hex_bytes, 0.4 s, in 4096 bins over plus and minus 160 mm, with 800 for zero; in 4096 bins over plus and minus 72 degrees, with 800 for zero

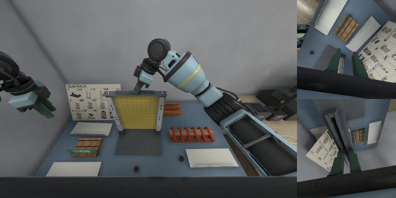R -60 298 372, -48 88 -1, 1 0 -100, 14. L -411 326 265, 1 100 2, -39 -2 92, 28. Base. Head 0 43. Camera 708, 0 69 73, 100 0 0

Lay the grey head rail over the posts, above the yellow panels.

818803831800800800FFF800800800800800800BFA800800800800800
